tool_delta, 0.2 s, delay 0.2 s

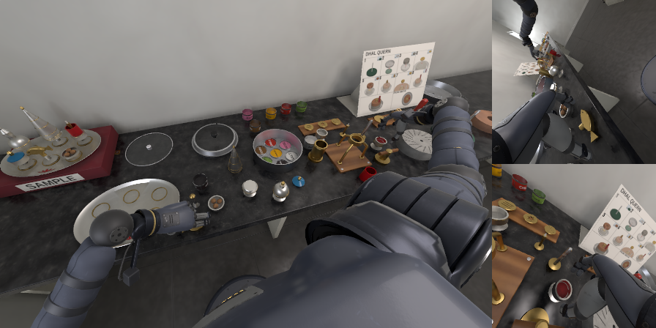R 592 523 570, 0 100 0, -6 0 100, 64, tips 15 7 124, 24 86 125, 6 87 125, -10 40 66, -21 39 59. L -174 557 203, -3 94 35, -98 5 -22, 92, tips 15 7 124, 23 -100 125, 6 -100 125, -10 -40 66, -22 -39 60. Base. Head -34 52. Camera 605, 0 79 62, 100 0 0

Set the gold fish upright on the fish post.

R500500500500500500501t500500500i500500500m500500500r500500500l499500500 L509502529499500499500t500500500i500500500m500499500r500500500l500500500 B500500500
